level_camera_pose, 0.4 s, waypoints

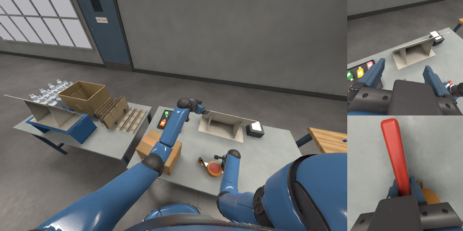R 388 943 320, 0 100 0, -11 0 -99, 26. L 183 524 560, 57 60 55, 65 8 -76, 94. Base. Head -9 47. Camera 959, 0 73 68, 100 0 0
R597736330500600500489500401026 L546631390557560555565508424094 B500500500 E500500

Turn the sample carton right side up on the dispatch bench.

R597736330499600500489500401056 L546631390557561555565507424056 B500499500 E501500
